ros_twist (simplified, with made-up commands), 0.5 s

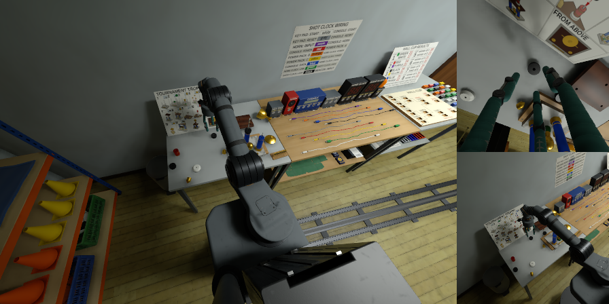R 712 44 858, -1 -1 -100, 95 -30 -1, 61. Base. Head -17 56. Camera 8 148 1614, 53 -16 -83, -29 -96 0

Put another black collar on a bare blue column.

twist: {linear: {x: 0.001, y: 0.001, z: -0.067}, angular: {x: 0.01, y: 0.00, z: 0.00}}
gripper: {position: 0.061}
cmd_vel: {linear: {x: 0.000, y: 0.000}, angular: {z: 0.000}}
head: {pan: 0.00, tilt: 0.00}
